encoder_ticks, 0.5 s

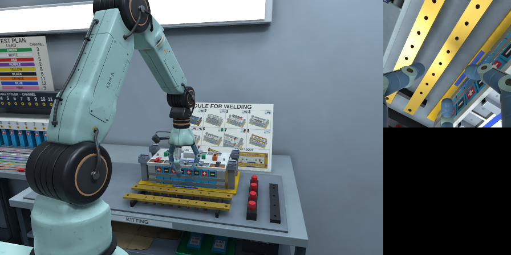R joints 13 21 112 1 45 -15, 398 -99 113, -10 0 -99, 99 3 -10, 58, tips 0 -41 147, 30 17 147, -31 18 147. Torso joints 272. Base. Camera -453 -362 526, 93 24 -28, 25 -97 -3
2193,2286,3323,2054,2558,1880,58,0,-41,147,30,17,147,-31,18,147,272,0,0,2048

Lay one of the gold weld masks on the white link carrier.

2184,2346,3352,2052,2473,1912,50,0,-34,147,29,16,147,-29,16,147,272,0,0,2048
